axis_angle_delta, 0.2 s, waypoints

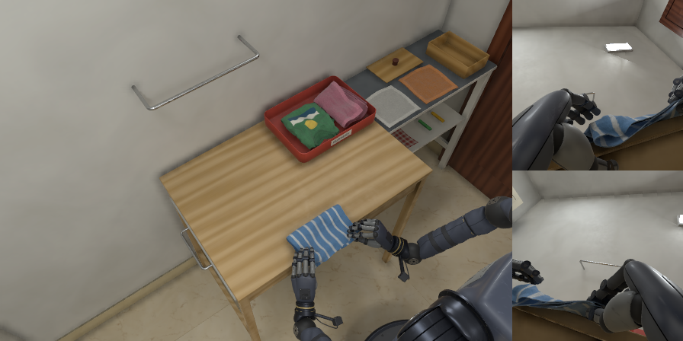R 470 47 834, 68 72 -14, 17 4 99, 1, tips 15 36 125, 22 52 126, 4 51 126, -13 47 122, -28 48 109. L 481 202 819, 78 -61 -10, -14 -1 -99, 70, tips 15 -5 125, 21 -89 125, 4 -90 125, -12 -88 122, -28 -90 108. Base. Camera 43 551 2099, 53 -24 -81, -51 -86 -8

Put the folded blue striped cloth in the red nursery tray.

right position: 0.0 0.0 0.0; gripper: 0.0; thumb: 0.2 2.5 -1.0; index: -0.2 -1.4 -0.6; middle: 0.0 -0.8 -0.4; ring: 0.0 0.0 0.0; little: 0.0 0.1 0.0
left position: 0.0 -0.2 0.1; gripper: 6.2; thumb: 0.0 -0.3 0.0; index: 0.0 0.5 0.0; middle: 0.0 0.5 0.0; ring: 0.0 0.5 0.0; little: 0.0 0.5 0.1
base: 0.0 0.0 0.0
